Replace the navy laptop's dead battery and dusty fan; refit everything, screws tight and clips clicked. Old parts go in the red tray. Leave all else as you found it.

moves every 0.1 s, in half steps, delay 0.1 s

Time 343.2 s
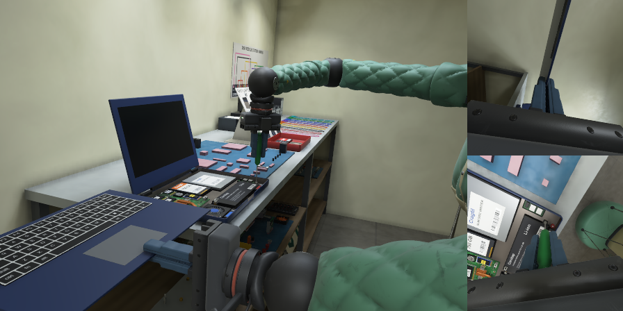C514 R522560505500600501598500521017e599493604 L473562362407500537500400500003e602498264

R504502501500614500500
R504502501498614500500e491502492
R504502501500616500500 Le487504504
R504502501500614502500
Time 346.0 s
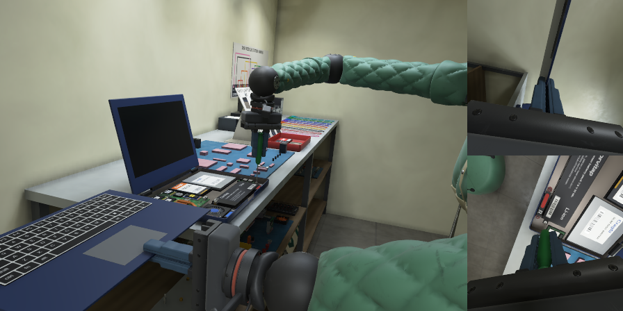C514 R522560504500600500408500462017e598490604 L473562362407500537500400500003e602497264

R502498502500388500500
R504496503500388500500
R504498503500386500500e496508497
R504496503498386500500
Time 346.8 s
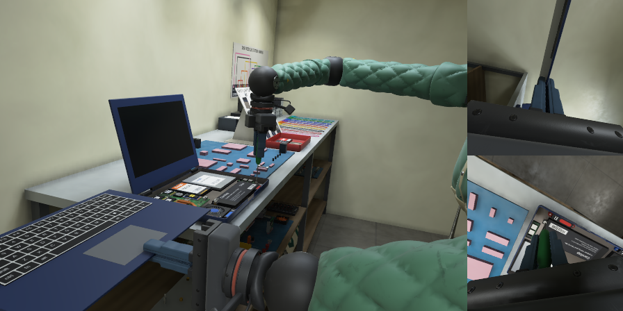C514 R522560505500600500542500409017e599492604 L473562362407500537500400500003e602498264

R502498502500386500500
R502496502500386500500e490504490
R502498500500388500500
R502498500500388500500
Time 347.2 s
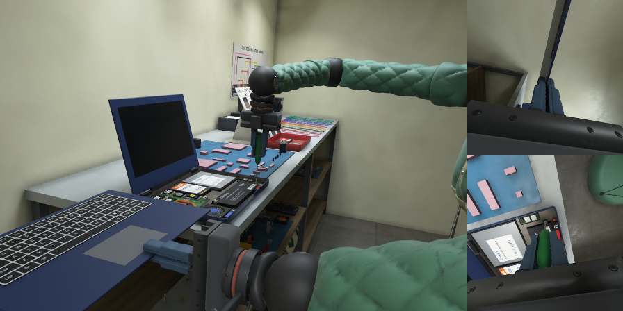C514 R522560505500600500595500468017e599493605 L473562362407500537500400500003e602497264

R502498500500386500500
R502496502500388500500
R502496500500388500500e490504490
R502498500500388500500
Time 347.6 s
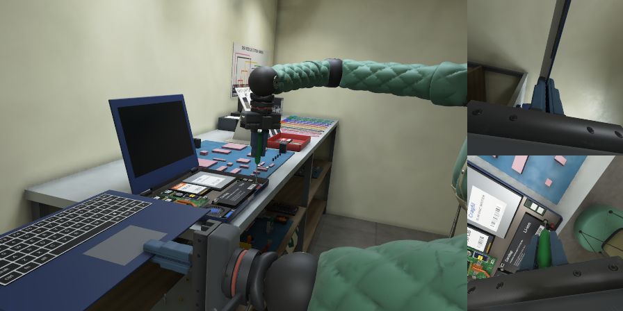C514 R522560505500600500593500537017e599494605 L473562362407500537500400500003e601497264

R502496500500388500500
R502498500500388500500
R502496500500386500500e490504490
R502496500500386500500 Le491514503
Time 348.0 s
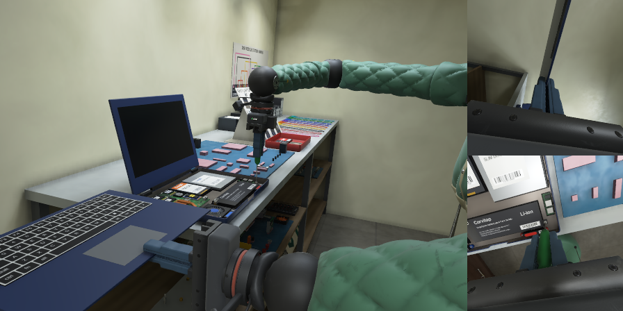C514 R521560504500600500529500596017e599495605 L473562362407500537500400500003e601497265

R504496501500388500500
R504498499500388500500e491508492
R502498500500408500500
R502504500500448500500
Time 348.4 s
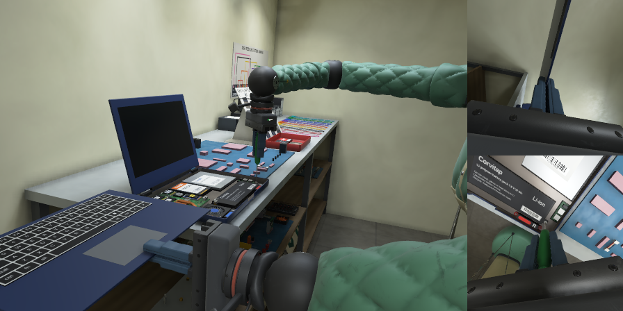C514 R522560504500600500451500587017e599495604 L473562362407500537500400500003e602498264

R504508501500504500500
R504502501500560502500
R502502500500598502500e496504497
R502502502498614500500
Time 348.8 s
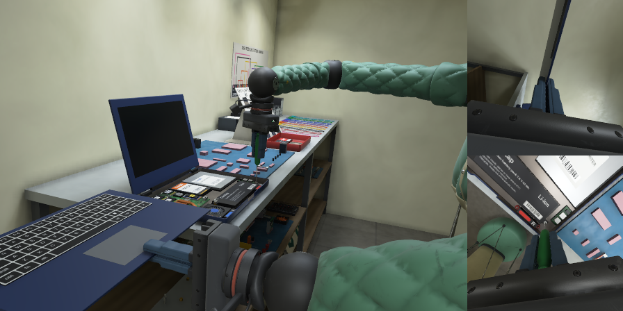C514 R522560504500600501446500584017e598496604 L473562362407500537500400500003e601497265

R502502502498616500500
R502502500500614500500e496502497
R504502501500616502500 Le489508502
R504502501500614502500
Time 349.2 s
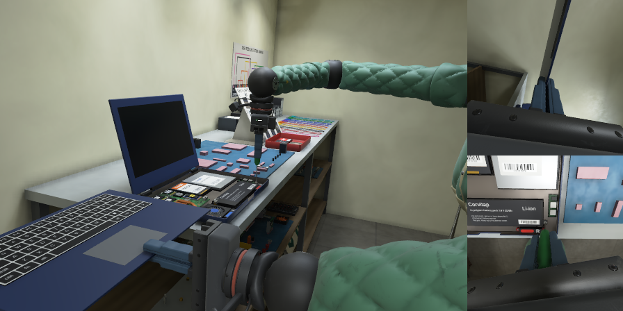C514 R521560505500600500524500597017e598495604 L473562362407500537500400500003e602498264

R504502501500614502500
R504502503498614500500
R504502501498612500500
R504502501500614500500e491502492
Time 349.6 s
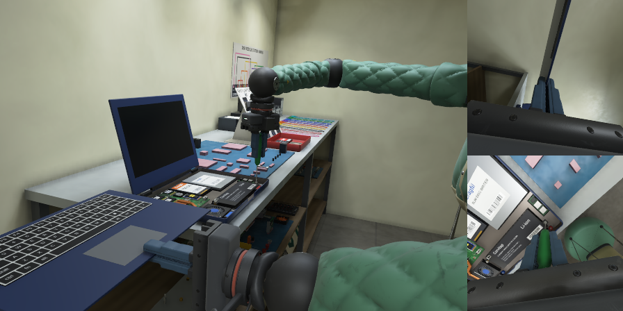C514 R522560505500600500587500550017e599494604 L473562362407500537500400500003e602498264

R504502501500614500500
R504502501500614500500
R504502501500614500500e495502495
R504502501500616500500
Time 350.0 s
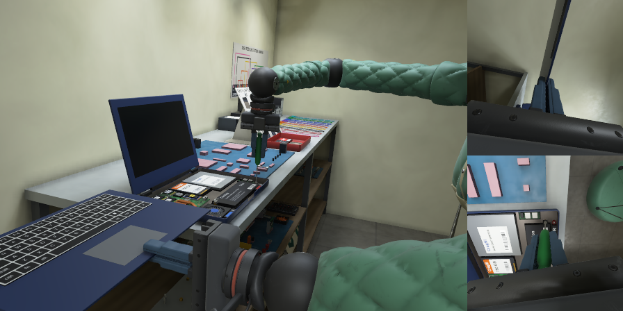C514 R522560505500600500596500473017e599494605 L473562362407500537500400500003e601497265

R504502501500614502500
R504502499500614502500
R504502501500614500500e491502492
R502502500498614500500
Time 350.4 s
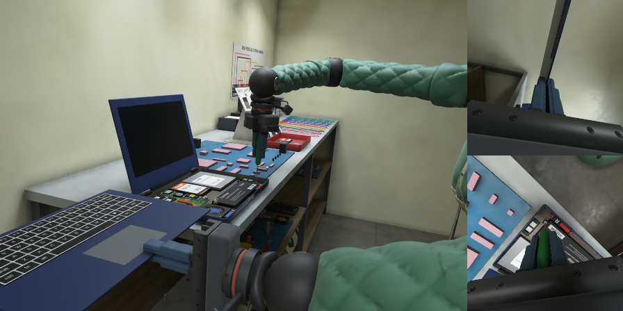C514 R522560505500600501546501411017e599494605 L473562362407500537500400500003e602498264

R502502498498614500500
R504502499500614500500e491502492
R502502498500614500500
R502502498500614500500
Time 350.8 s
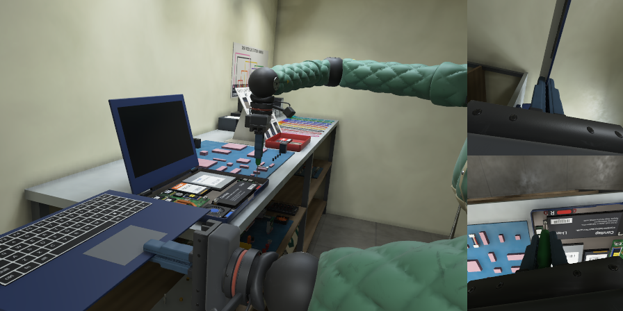C514 R522560504500600500468501405017e599493604 L473562362407500537500400500003e602498264

R502502500500614500500e495502495
R502502500500616502500
R502502500500614502500
R502500500500612500500e491500492
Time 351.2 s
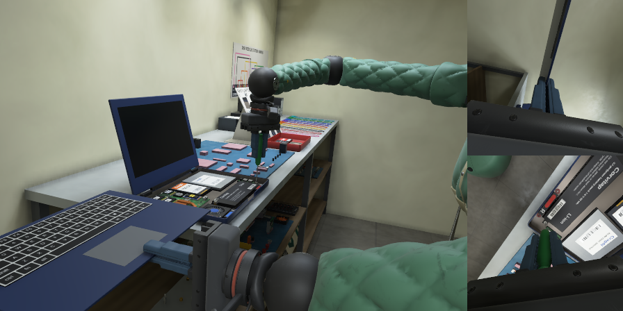C514 R522560504500600500409500459017e598492604 L473562362407500537499400500003e602499264

R502500500498610500500
R502500500500578500500
R502500500500534502500
hold
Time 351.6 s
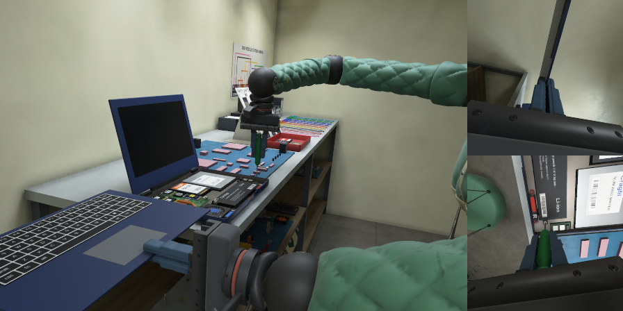C514 R522560504500600500404500528017e598491604 L473562362407500537500400500003e602498264

hold
R502500500500500500500
R502496500
R504492501500492500500
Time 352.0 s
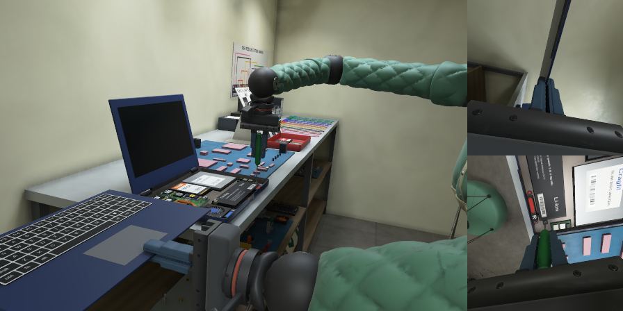C514 R522560504500600500405500532017e598491604 L473562362407500537500400500003e602498264

R504492501500454502500
R504494501500414500500e491504492
R504496501500392500500
R504496501500386500500
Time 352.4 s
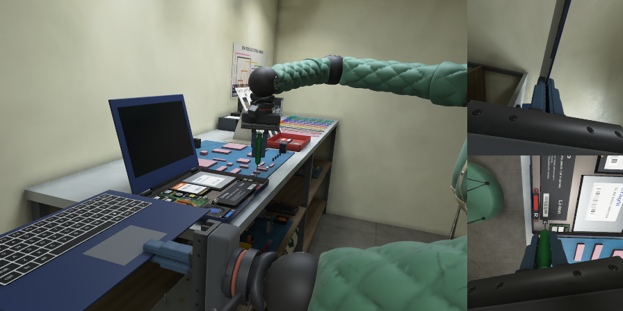C514 R522560504500600500400500502017e598491604 L473562362407500537500400500003e602498264

R504498501500386500500
R504496503500388500500e495504495
R504496503498388500500
R504496503500386500500
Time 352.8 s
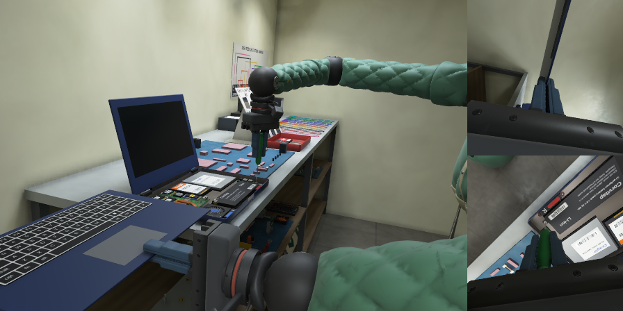C514 R522560504500600500429501429017e599492604 L473562362407500537500400500003e602498264

R502496502500388500500
R502498502500386500500e493506495
R502498500498388500500
R502496500498388502500
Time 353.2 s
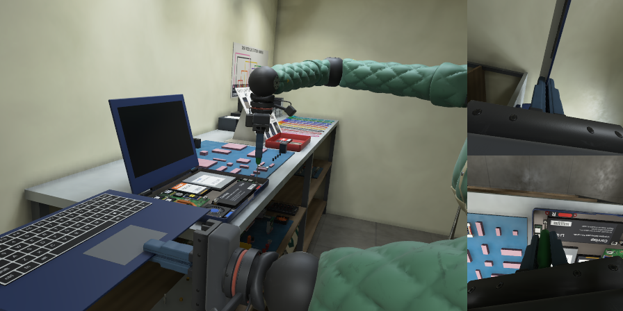C514 R522560505500600501503501400017e599493604 L473562362407500537500400500003e602498264

R504498503500390502500
R502498502500386500500e491506492
R502498502500388500500
R502496502500388500500
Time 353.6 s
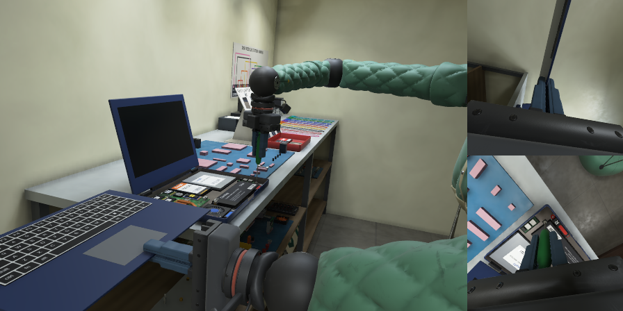C514 R522560505500600500575500434017e599494605 L473562362407500537500400500003e602498264

R502498500500388500500
R500496500500388500500e490504490
R502496500500390500500
R502496500500388500500
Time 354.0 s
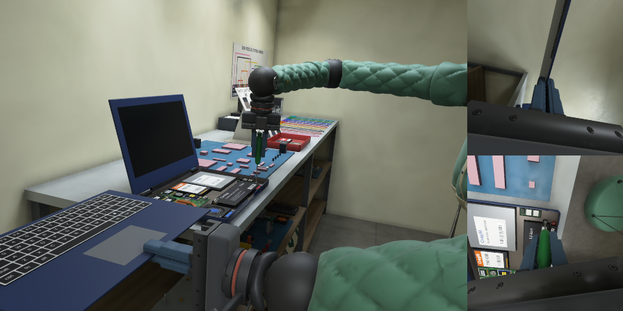C514 R522560505500600500600500508017e599495605 L473562362407500537500400500003e602498264

R502498500500386500500
R502498502500386500500e495504495
R502496500500386500500 Le489508504
R502496500500388500500
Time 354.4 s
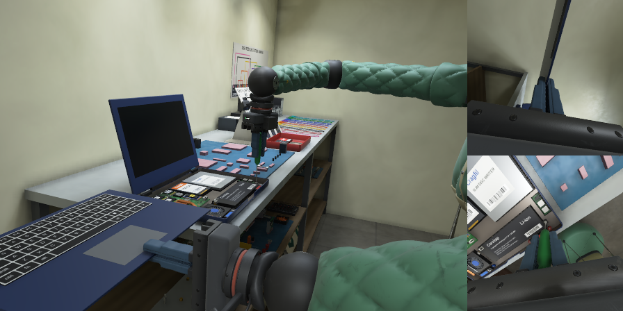C514 R521560505500600500563500577017e599495605 L473562362407500537500400500003e602498264

R502494498500388500500
R504502501500386500500
R502496500500388500500
R504496501500390500500
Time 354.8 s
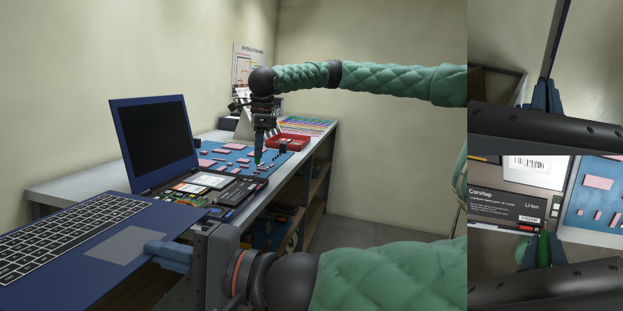C514 R521560504500600500487500599017e599496604 L473562362407500537500400500003e602498264

R504498501500408500500e491506492
R504506501500450500500 Le489506502
R502506500500504500500e490504490
R504508501500560500500e495506495
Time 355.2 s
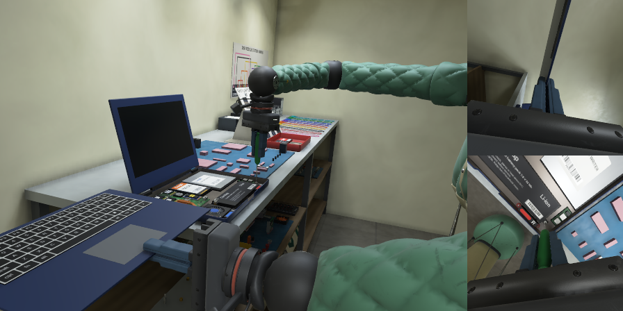C514 R522560504500600500434500575017e598496604 L473562362407500537500400500003e601497265

R502502500500598500500e493500495 Le491508503
R502502502500612500500
R502502502498616500500
R504502503498612502500
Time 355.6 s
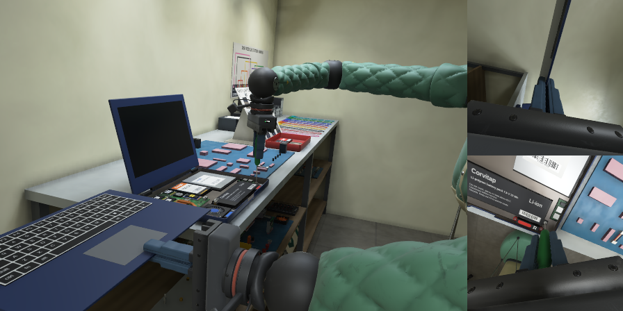C514 R521561504500600501484499599017e598496604 L473562362407500537500400500003e602498264

R504502501500614502500e495500495
R504502501500612500500
R502502500500616500500
R504502501500614500500
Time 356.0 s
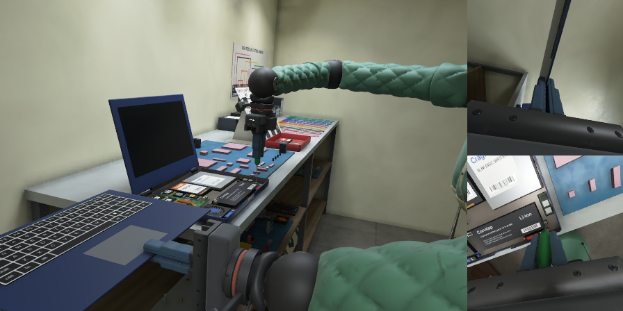C514 R522561505500600500560500580017e599495604 L473562362407500537500400500003e602498264

R504502501498614502500
R504502501498614502500e495502495
R504502501498616500500
R504502501500614500500
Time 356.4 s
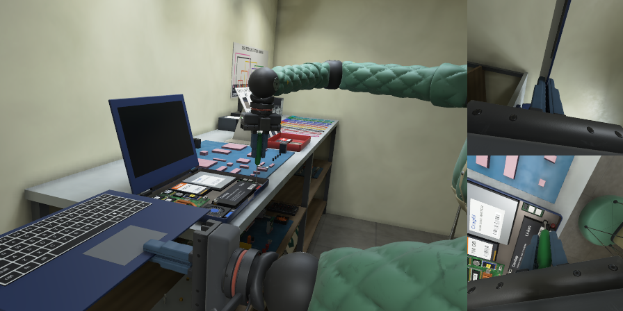C514 R522561505500600500599500512017e599495605 L473562362407500537500400500003e602498264

R504502501500614500500
R504502501500614502500e496504497
R504502501500612502500
R504502499500612500500
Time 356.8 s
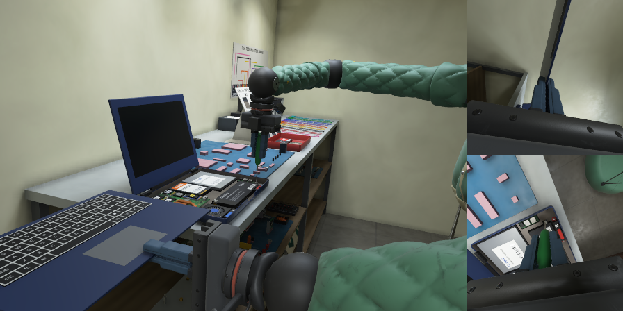C514 R522561505500600501577500436017e599495605 L473562362407500537500400500003e602498264

R502502498498612500500e490502490
R502502498498614500500
R504502501500614502500
R504502501500614502500
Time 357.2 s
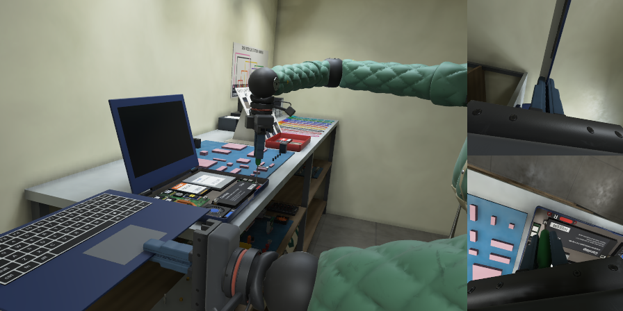C514 R522561504500600500508500400017e599494604 L473562362407500537500400500003e602498264

R502502500500614500500e495502495
R502502500498614500500 Le491508503
R502502498500616500500
R502500498500612500500
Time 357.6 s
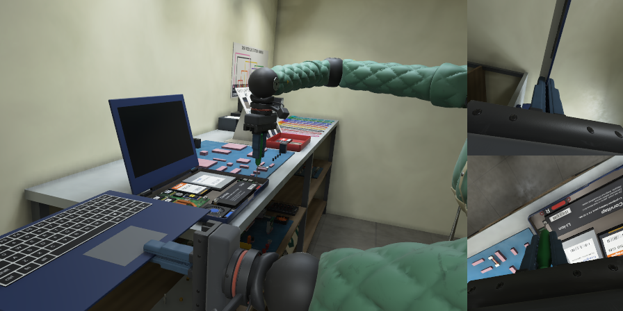C514 R522561504500600500433500426017e599493604 L473562362407500537499400500003e602499264

R502500500500612500500
R502500500498612500500
R502500500498610500500
R502500500498578500500
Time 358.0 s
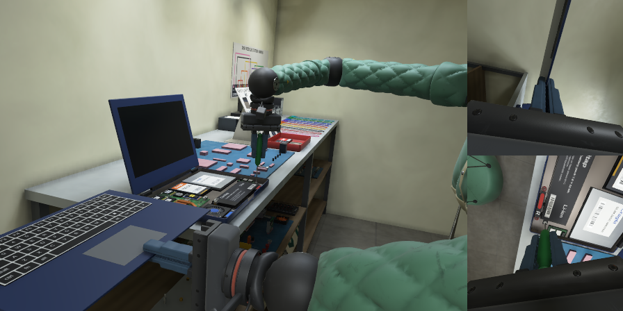C514 R522561504500600500400500496017e598493604 L473562362407500537500400500003e602498264

R504500501500532500500
hold
hold
R502496500
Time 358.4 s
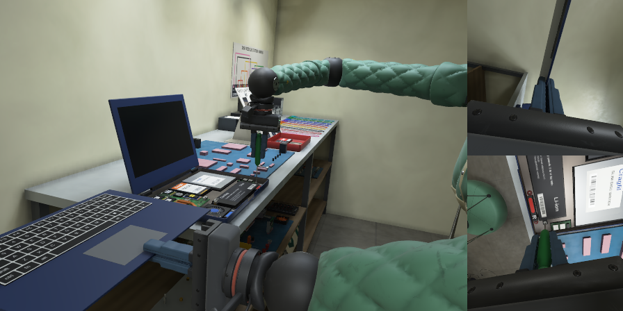C514 R522561504500600500405500531017e598493604 L473562362407500537500400500003e602498264

R504492501498492500500e493496493
R504492501498456500500
R504492501500414502500
R504494501500392502500
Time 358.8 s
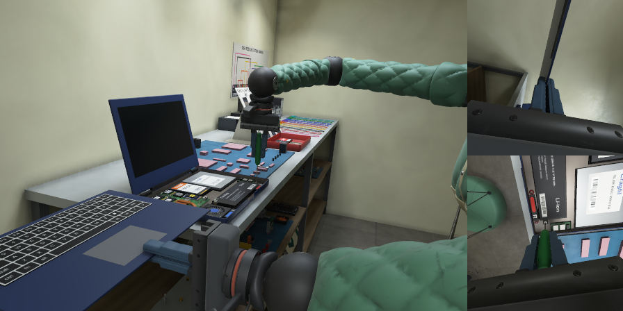C514 R522560504501600500402501519017e599492604 L473562362407500537500400500003e602498264

R504496501500388500500
R504498501500386500500e490504490
R504498501500388500500
R504496503500388502500
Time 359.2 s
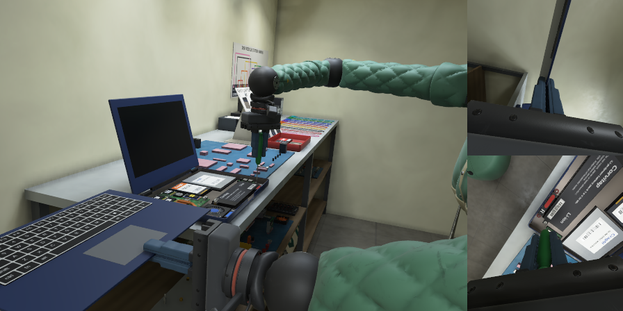C514 R522560504501600500417500444017e599493604 L473562362407500537500400500003e602498264

R504498503500386500500
R502498502500386500500
R502498502500386500500e491506492
R502496502500390500500
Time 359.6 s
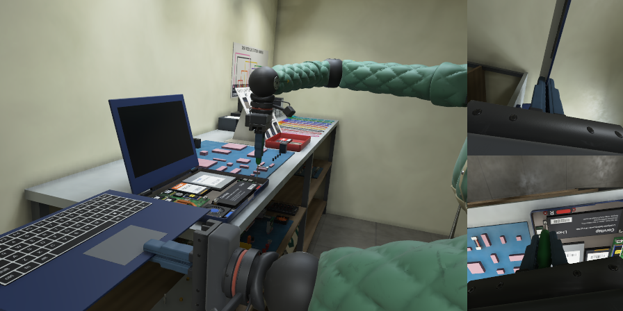C514 R522560504500600500484500401017e599495604 L473562362407500537500400500003e602498264

R502496502500388500500
R502498502500388500500
R502496502498388502500e493504493
R502496500498388500500
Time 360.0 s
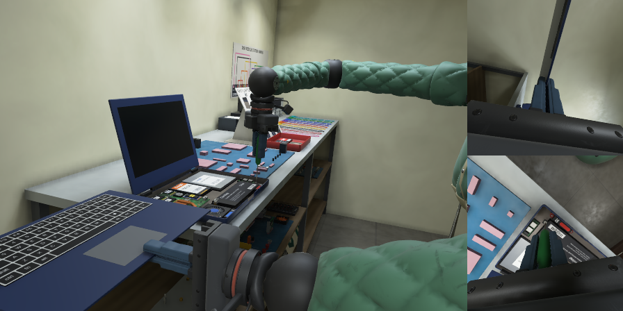C514 R522560505500600501560500420017e599495605 L473562362407500537500400500003e601497265

R504496501500388500500
R502496502500388500500
R502498502500386500500
R502498502500388500500e495504495
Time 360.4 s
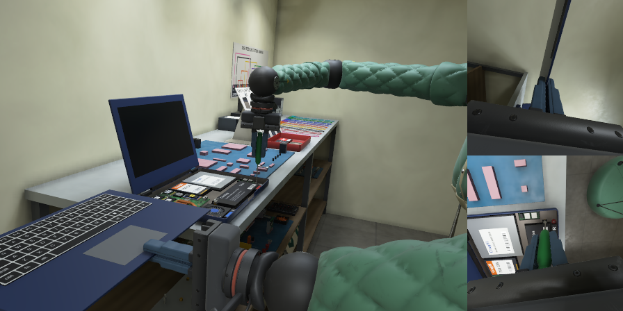C514 R522560505500600500599500488017e599495605 L473562362407500537500400500003e601497264

R502498500500386500500
R502496500500386500500
R500494498500388500500e493504495
R502498500500386500500
